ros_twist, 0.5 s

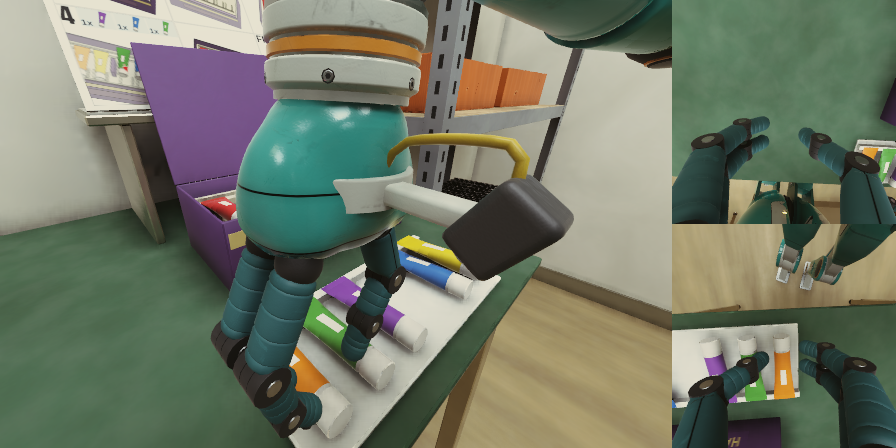R 300 -84 66, -1 6 -100, -32 95 6, 32, tips 0 -25 145, 12 24 147, -12 24 147. L 419 183 145, -1 0 -100, 32 -95 0, 31, tips 0 25 145, 12 -24 146, -12 -24 146. Base. Head -25 25. Camera 191 -39 214, 82 -38 -42, -42 -91 0

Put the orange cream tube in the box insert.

right_twist: {linear: {x: 0.013, y: 0.003, z: -0.059}, angular: {x: 0.01, y: 0.02, z: -0.02}}
right_gripper: {position: 0.032}
right_thumb: {thumb_x: 0.000, thumb_y: 0.000, thumb_z: 0.000}
right_index: {index_x: 0.000, index_y: 0.000, index_z: 0.000}
right_middle: {middle_x: 0.000, middle_y: 0.000, middle_z: 0.000}
left_twist: {linear: {x: 0.000, y: 0.000, z: 0.000}, angular: {x: 0.00, y: 0.00, z: 0.00}}
left_gripper: {position: 0.032}
left_thumb: {thumb_x: 0.000, thumb_y: 0.000, thumb_z: 0.000}
left_index: {index_x: 0.000, index_y: 0.000, index_z: 0.000}
left_middle: {middle_x: 0.000, middle_y: 0.000, middle_z: 0.000}
cmd_vel: {linear: {x: 0.000, y: 0.000}, angular: {z: 0.000}}
head: {pan: 0.00, tilt: 0.00}
